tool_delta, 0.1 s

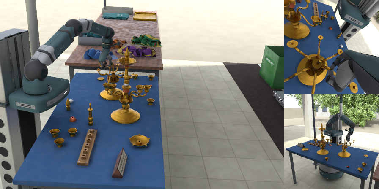R -195 749 2003, 34 92 17, -68 37 -64, 0, tips 17 37 105, 19 54 108, 6 45 63. Base. Camera 931, 2 42 91, 100 -4 0

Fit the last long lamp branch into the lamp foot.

R501500500500500500501t503513494i504485488m500500500 B500500500
